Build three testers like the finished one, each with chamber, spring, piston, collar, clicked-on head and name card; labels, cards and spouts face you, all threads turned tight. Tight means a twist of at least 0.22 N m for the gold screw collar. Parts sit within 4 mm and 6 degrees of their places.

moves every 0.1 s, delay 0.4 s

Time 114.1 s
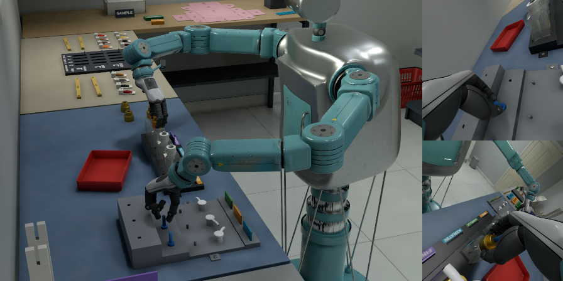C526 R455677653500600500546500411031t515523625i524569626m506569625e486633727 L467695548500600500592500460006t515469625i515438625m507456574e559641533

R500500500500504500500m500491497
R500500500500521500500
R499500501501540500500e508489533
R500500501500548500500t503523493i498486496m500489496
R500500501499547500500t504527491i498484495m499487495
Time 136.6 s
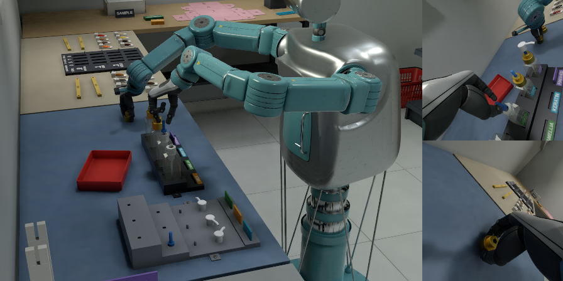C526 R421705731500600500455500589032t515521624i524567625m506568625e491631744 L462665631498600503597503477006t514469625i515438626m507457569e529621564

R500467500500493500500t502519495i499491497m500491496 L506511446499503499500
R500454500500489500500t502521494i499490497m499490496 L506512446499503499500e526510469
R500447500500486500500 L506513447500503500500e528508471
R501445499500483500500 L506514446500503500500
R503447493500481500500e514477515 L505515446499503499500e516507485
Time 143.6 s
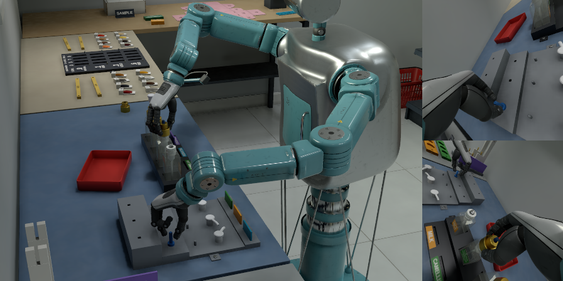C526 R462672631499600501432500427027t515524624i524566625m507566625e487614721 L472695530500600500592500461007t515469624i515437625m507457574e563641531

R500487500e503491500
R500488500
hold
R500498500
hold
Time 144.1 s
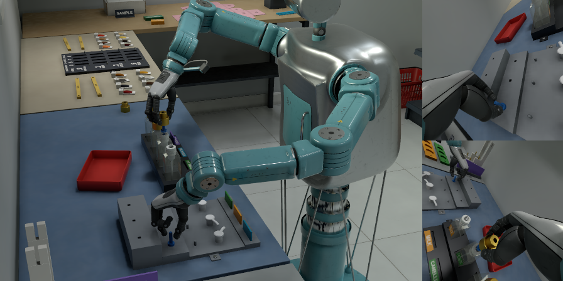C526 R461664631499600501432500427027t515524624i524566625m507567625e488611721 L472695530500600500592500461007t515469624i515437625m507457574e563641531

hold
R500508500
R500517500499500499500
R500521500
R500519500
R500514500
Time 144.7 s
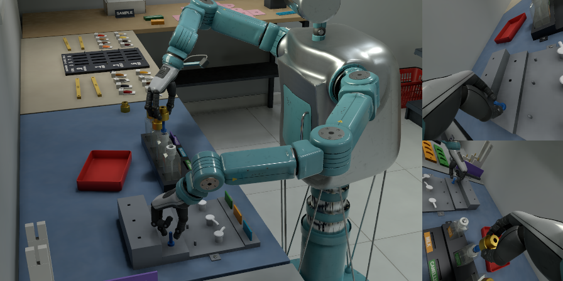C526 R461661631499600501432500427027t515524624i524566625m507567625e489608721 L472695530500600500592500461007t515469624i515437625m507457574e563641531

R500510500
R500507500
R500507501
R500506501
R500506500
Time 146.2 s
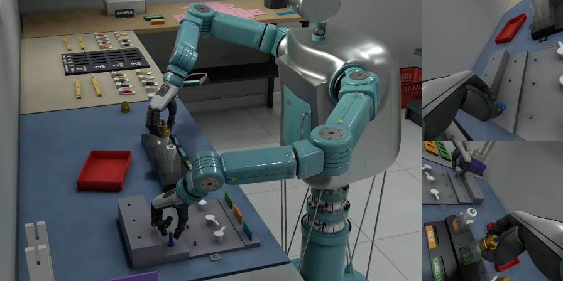C526 R461675631500600500432499427027t515525624i524567625m507567625e487615721 L472695530500600500592500461007t515469624i515437625m507457574e563642531

R501499500
hold
Rt502526492i498487496m499487495
R500502500t501520495i498490497m499491497
R500503500t500520495
R500503500
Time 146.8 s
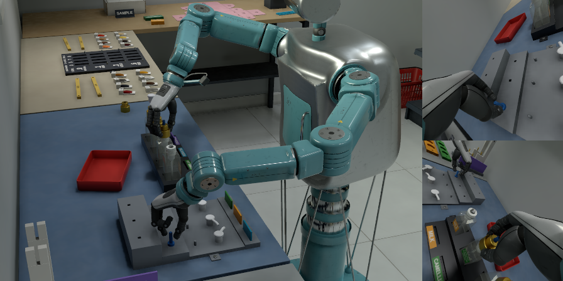C526 R462675631500600500432500427027t517524624i524567625m507566625e487615721 L472695530500600500592500461007t515469624i515437625m507457574e563642531

Ri499490497
hold
hold
hold
R500501500
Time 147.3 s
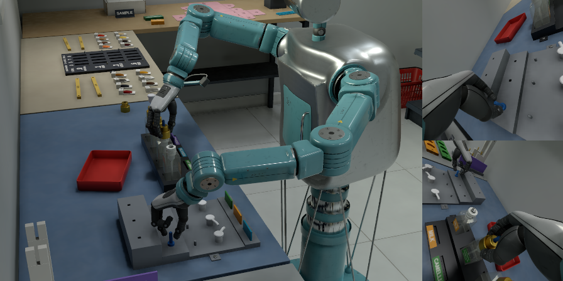C526 R462676631500600500432500427028t517524624i523567625m506566625e487615721 L472695530500600500592500461007t515469624i515437625m507457574e563642531

R500503500
R500503500
R500502500500503500500
R500502500500520500500
R500502501500537500500t500522494i498489497m500490496
R500502501500547500500t501525492i498488496m500488495e502491465
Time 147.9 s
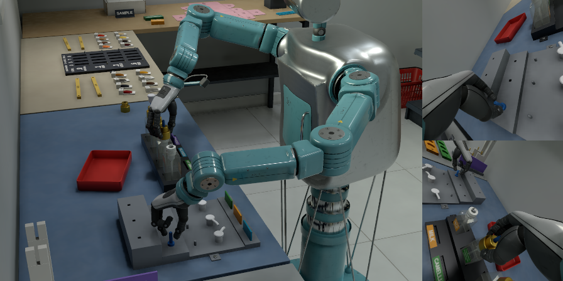C526 R462676631500600500432500427027t516524624i524567625m506566625e487616721 L472695530500600500592500461007t515469624i515437625m507457574e563642531

R500502500500549500500t502528491i498487496m499487495
R500501500501549500500t503529490i498486496m499486494
R500501501501549500500e507501453
R500501501501550501500
R500501501501549501500e511507455
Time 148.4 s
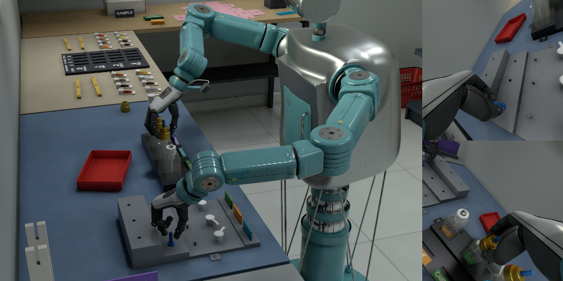C526 R462677631500600499411500455027t515524624i524567625m506566625e487613713 L472695530500600500592500461007t515469624i515437625m507457574e563642531

R500501500500548500500e510516459
R500500499500548500500e509531463
R501501500500549500500
R501502501501546500500e521511462
R501500500501528501500
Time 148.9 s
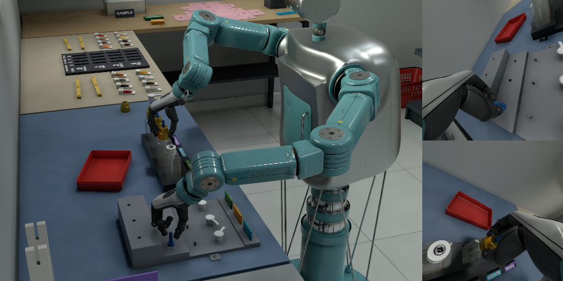C526 R462677632500600500413500550027t514525624i524566625m506566625e491614690 L472695530500600500592500461007t515469624i515437625m507457574e563642531

R500500500500510501500
hold
hold
hold
Rt503522494i498489497m500489496
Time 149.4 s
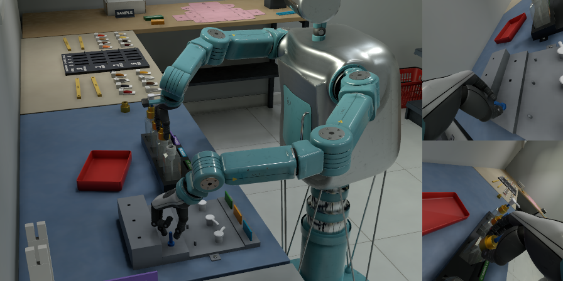C526 R462677631500600501473499596027t514525624i524566625m506566625e498623672 L473695530500600500592500461007t515469624i515437625m507457574e563641531

R500501500t501508499i499496499m500496499
Rt500499500i500501500m500501500
Rt500499500
Rt500499500i500502500m500502500
R500501500500497500500t500499500i500502500m500502500
R500501500500480500500t500496500i500506500m500506500e489497516
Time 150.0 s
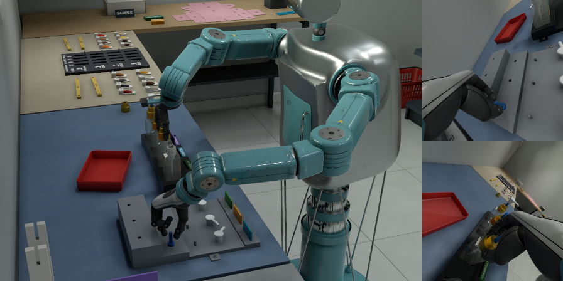C526 R462677632499600500474500597028t514523624i524567625m506567625e498623672 L472695530500600500592500461007t515469624i515437625m507457574e563642531

R499499500500462500500t501495500i500507500m500507500
R499499501500452500500t501497500i500505500
R500499500500449500500
R500500500500449499500
R500500500500449499500e487497546
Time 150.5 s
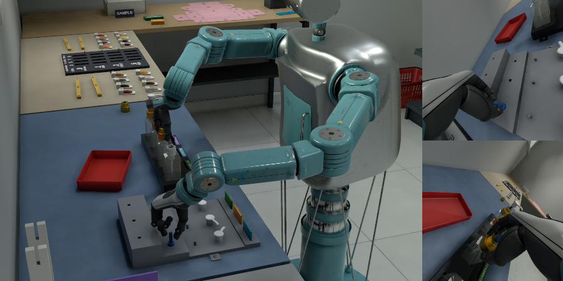C526 R462677631500600500456499590037t514520624i524572625m506572625e497623675 L472696530500600500592500461007t515469624i515437625m507457574e563642531

R500500500500449499500
R501501500500449500500
R501500500500449500500
R500500500500449499500e498505544
R499500501500450499500
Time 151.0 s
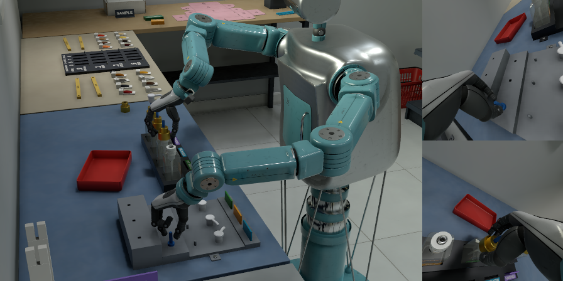C526 R462677632500600500402500518043t515518624i524576625m506576625e488617697 L472695530500600500592500461007t515469624i515437625m507457574e563642531

R500501501500451499500
R499501500500453499500
R499500499499455499500
R499500499499456500500
R499501500500456500500e497526490
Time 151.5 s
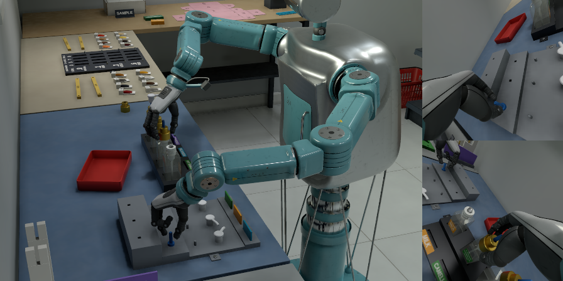C526 R462677632500600501427500432043t515518624i524576625m506576625e486620720 L472695530500600500592500461007t515469624i515437625m507457574e563641531

R500501500500454500500
R500501499500451500500
R500500499500450501500
R501500499500451501500 L500500500
R501500500500455500500
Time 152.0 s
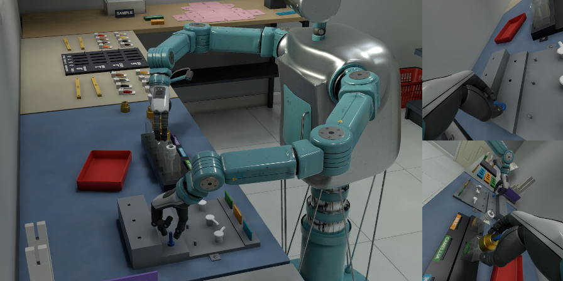C526 R461677632500600500500500400043t515518624i524576625m506576625e485630723 L472695530500600500592500461007t515469624i515437625m507457574e563641531

R500500500500469500500e508491458
hold
hold
R499500500501500501500
hold
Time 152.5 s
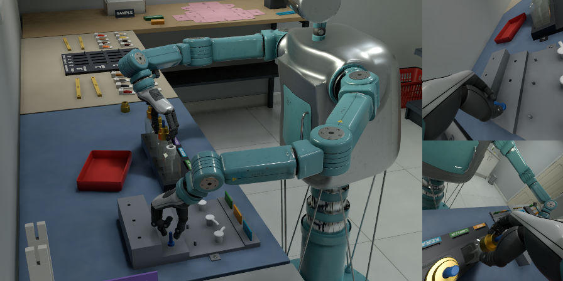C526 R462677631501600499575499434043t515518624i524576625m506576625e486635700 L472695530500600500592500461007t515469624i515437625m507457574e563641531

hold
Rt500503500i500499500m500499500
Rt500506500i500495500m500495500
R501500500
Rt500505500i500495500m501495500
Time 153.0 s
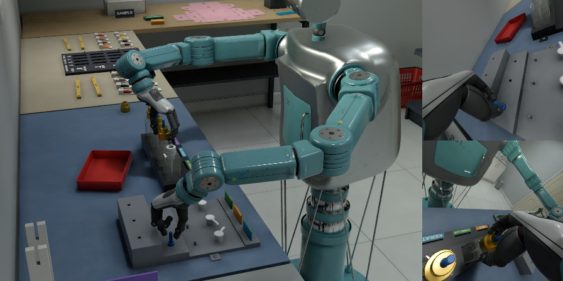C526 R462677631500600500579500438043t515518624i524576625m506576625e487633695 L472695530500600500592500461007t515469624i515437625m507457574e563642531

R500500500t500504500i500496500m501495500
Rt500499500i500495500m500495500
Rt500503499i500499499m500499499
Rt502516496i499494499m499495498
Rt503529491i498490497m499490496
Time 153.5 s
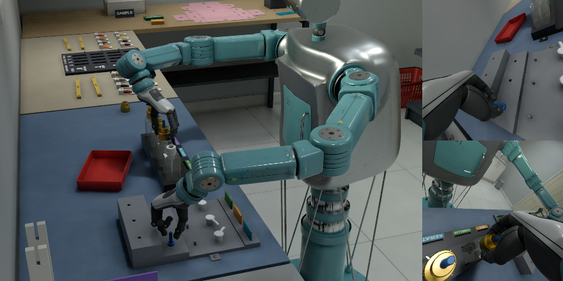C526 R462677631500600500578500438032t515523624i524570625m506570625e487633695 L472695530500600500592500461007t515469624i515437625m507457574e563642531

Rt503530489i498486496m499487495
R500500500500501500500t503529490i498484496m500485495
R500500500500515500500i498484495
R499500500500534500500
R499500502500546500500
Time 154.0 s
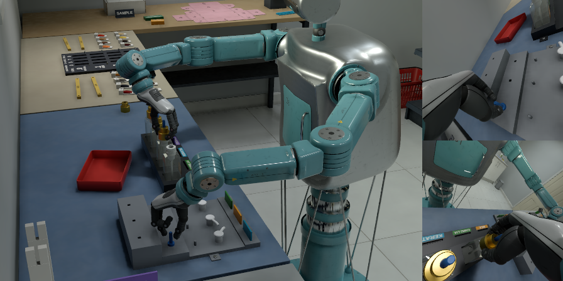C526 R462677631500600500578500438027t515527624i524569625m506569625e487633695 L472695530500600500592500461007t515469624i515437625m507457574e563642531

R500500501500550500500e498493554
R501500500499550500500
R501500501499548500500
R500500501499545500500
R500500500499544500500
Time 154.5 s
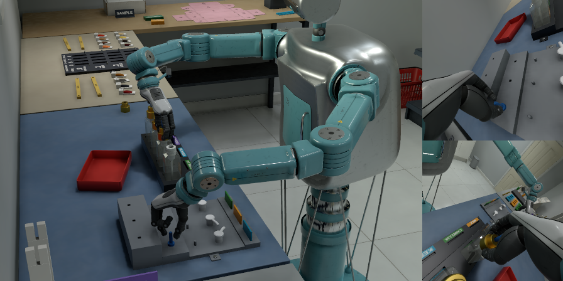C526 R461677631500600501539501408027t514526624i524568625m506568625e485634710 L472695530500600500592500461007t515469624i515437625m507457574e563642531

R501500500500544500500e502485501
R501500500500546500500
R500500500500548500500
R500500499500550500500
R500500499500552500500
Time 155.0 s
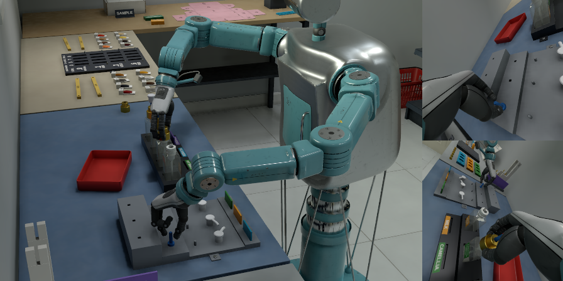C526 R462677632500600500464500407027t514526624i524568625m506568625e486625725 L472695530500600500592500461007t515469624i515437625m507457574e563642531

R500500500500552500500
R500500500500552500500e505496454
R500500500500552500500e509493450
R500500499501553500500t505529489i497485496
R501500499500552500500e514502452
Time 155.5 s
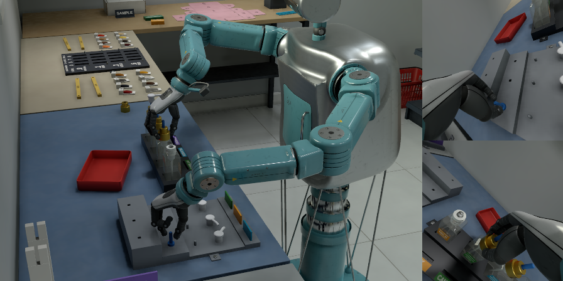C526 R462677632500600500403500477027t514526624i524568625m506568625e486621713 L472695530500600500592500461007t515469624i515437625m507457574e563641531

R501500500500551500500
R500500500500551501500
R501501500501550500500e522509457
R500501499501535500500
hold
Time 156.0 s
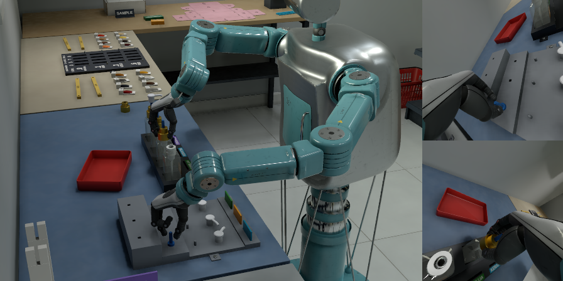C526 R462677631500600500425500566027t514526624i524569625m506568625e490620689 L472695530500600500592500461007t515469624i515437625m507457574e563641531

R499500501
hold
R500500500499500500500
Rt504525492i498486496m500487495
Rt502511498i499494499m500495499
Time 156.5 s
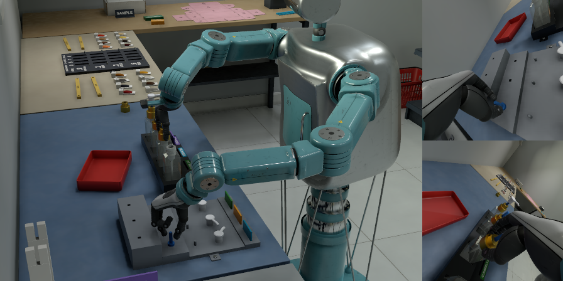C526 R462677631500600501474499597027t515527624i524569625m506568625e499624671 L472695530500600500592500461007t515469624i515437625m507457574e563642531

Rt500499500i500501500m500501500
R500501500
Rt500499500i500502500m500502500
Rt500499500i500502500m500502500
R500500500500499500500t500496500i500505500m500504500
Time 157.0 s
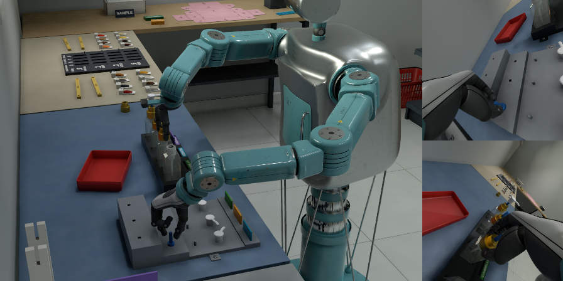C526 R462677631500600500474500597028t515525624i524569625m506569626e498624672 L472695530500600500592500461007t515469624i515437625m507457574e563642531

R499500500500484500500t500493500i500506500m500506500
R499499500500465500500t500495500i500503500m500504500
R500499501500453500500e481488538
R500499501500450500500
R500500500500449500500
R500500500500449500500
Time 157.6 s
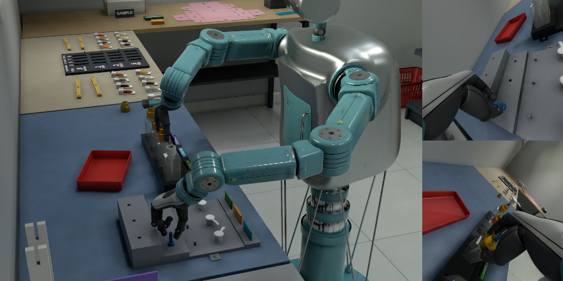C526 R462677631500600500466500594039t515520624i524575626m506574626e497623674 L472695530500600500592500461007t515469624i515437625m507457574e563642531

R501500501500449499500
R500500501500449499500
R500500500500448500500
R500501500500448500500
R500501500500450499500e499508538
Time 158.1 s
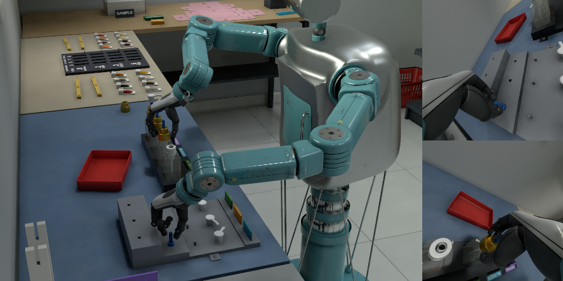C526 R462677631500600500405499531043t515518624i524576626m506576626e489618696 L472695530500600500592500461007t515469624i515437625m507457574e563642531

R499501500500451499500
R499500500499453499500
R499500500499455499500
R499500500500456499500
R499500499500457500500
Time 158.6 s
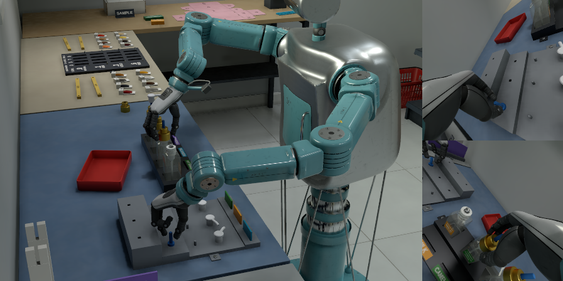C526 R462677632500600501419500441043t515518624i524576626m506576626e486621719 L472695530500600500592500461007t515469624i515437625m507457574e563642531

R500501499500457500500e497527483
R500501500500454500500
R500501500500450500500
R500500499500450501500
R501501499500452501500e506494443
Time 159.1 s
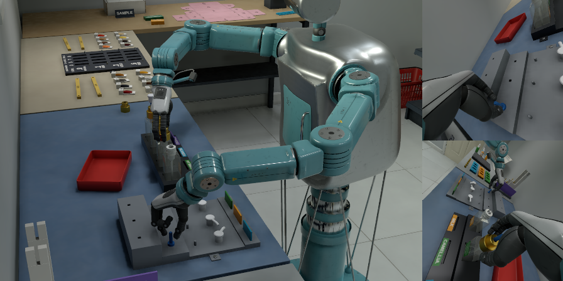C526 R462677631500600500488500401043t515518624i524576626m506576626e485629723 L472695530500600500592500461007t515469624i515437625m507457574e563642531

R501500499500464500500
R500499499500482501500
R499500501501495501500
R499500501
hold
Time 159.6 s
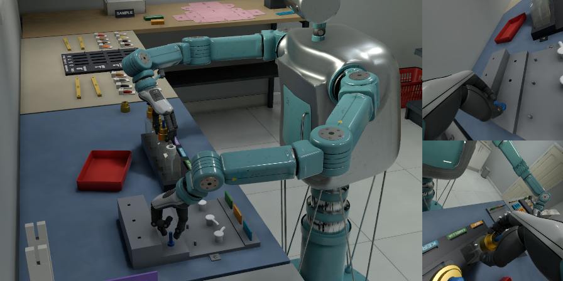C526 R462678631500600500568499427043t515518624i524576626m506576626e486635702 L472695530500600500592500461007t515469624i515437625m507457574e563642531

Rt501506500i499494500m500494500
R499499500
Ri500494500m500494500
Rt500504500i500494500m500494500
Rt500499500i500499500m500494500
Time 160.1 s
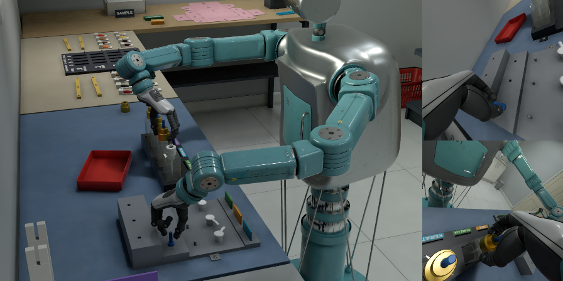C526 R462677631500600500579500438043t515518624i524576626m506576626e487634695 L472695530500600500592500461007t515469624i515437625m507457574e563642531

Rt500505499i500497499m500497499
Rt501518496i499492498m500494497
Rt503528491i498487496m499489495
R500500500500511500500
R500500501500529500500t503527492i498485496m500487495
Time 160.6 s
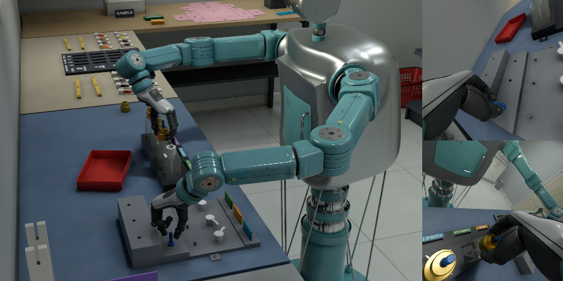C526 R462677631500600500579500438031t515522625i524569626m506568626e487634694 L472695530500600500592500461007t515469624i515437625m507457574e563642531

R499500502500542500500t503527492m500486495e492500556
R500500501500549500500t503529490i498483495m500485494
R500500500499551500500
R500500501499548500500
R500500501499546500500i497484495e503477522
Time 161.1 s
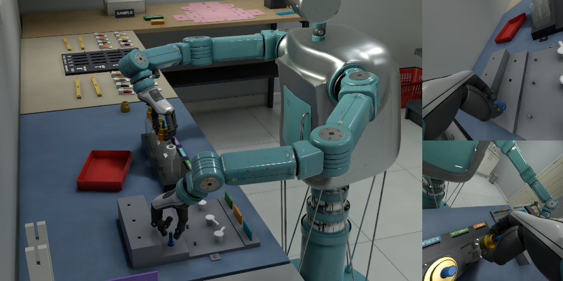C526 R461677631500600501566501424027t515525624i524568625m506568625e486635702 L472695530500600500592500461007t515469624i515437625m507457574e563642531

R501501500499545500500
R501501500500544500500e502484502
R500501500500545500500t505530489
R500500500500547500500
R500500500499550500500
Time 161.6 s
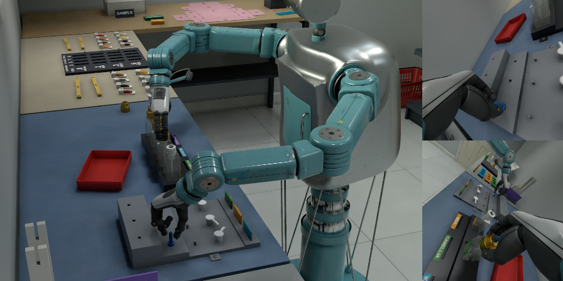C526 R461677632500600501484501401027t514525624i525567625m506568625e485628723 L472695530500600500592500461007t515469624i515437625m507457574e563642531

R500500500499551500500
R500500500500552500500
R500500499500552500500t506530489
R500501499500552500500e508495450
R500500500500552500500
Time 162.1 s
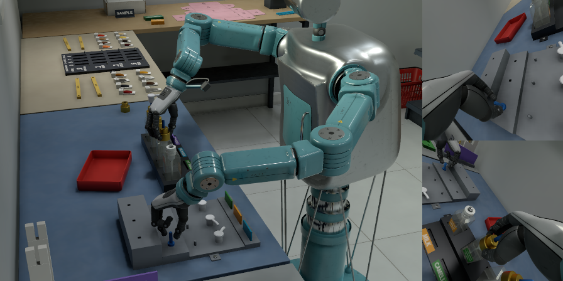C526 R462677632500600500416500446027t514525624i525567625m506568625e486622718 L472695530500600500592500461007t515469624i515437625m507457574e563642531

R500500500501552500500e514499452
R501501499501552500500
R500500499500551501500
R500501500500551501500e520510457
R500501500500540500500e520502464
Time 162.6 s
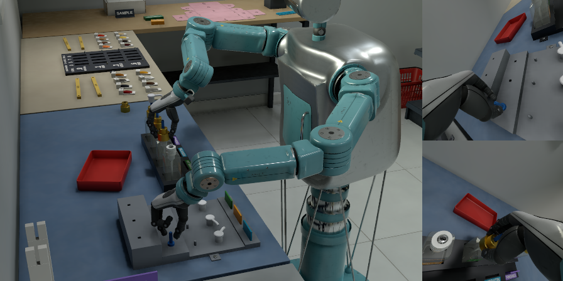C526 R462677632500600500407500537027t515525624i525568625m506568625e488620695 L472695530500600500592500461007t515469624i515437625m507457574e563641531

R500500500500520501500
hold
R499500500500500500500
hold
Rt506530489
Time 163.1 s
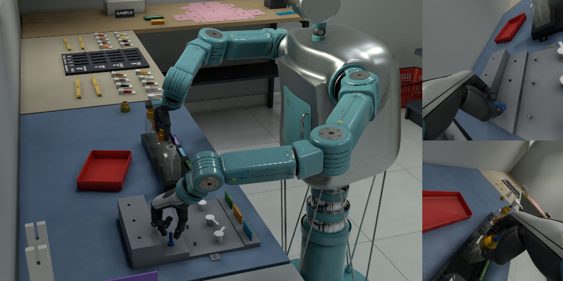C526 R462678631500600500470500595027t515525624i525568625m506568625e498624673 L472696530500600500592500461007t515469624i515437625m507457574e563642531

hold
Rt503516496i498492498m500492497
R500501500t499500500i500499500m500500501
Rt499499500i500501500m500501500
Rt500499500i500502500m500502500
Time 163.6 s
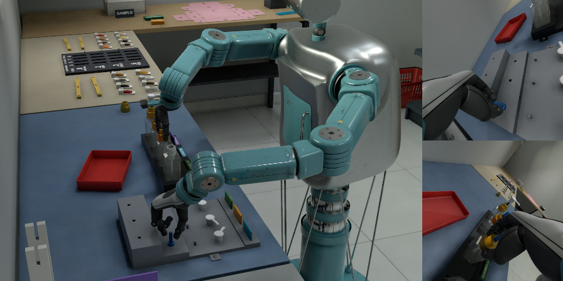C526 R462678631500600500474500597027t515525624i525568625m506568625e499624672 L472695530500600500592500461007t515469624i515437625m507457574e563641531

Rt500499500i500502500
Rt500498500i500503500m500503500
R500501501500490500500t500494500i500506500m500507500
R499500501500470500500e484495526
R499498501500456500500t501497500i499503500m500503500
R500498501500450500500
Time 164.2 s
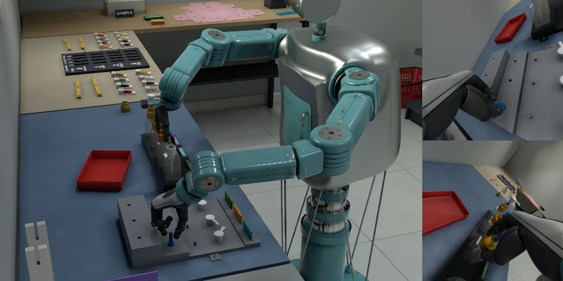C526 R462678631500600500474500597032t515522624i525570626m507570626e499624672 L472695530500600500592500461007t515469624i515437625m507457574e563642531

R500499500500449500500
R500501500500449499500
R500501500500449499500
R500500501500449500500
R500500501500449500500
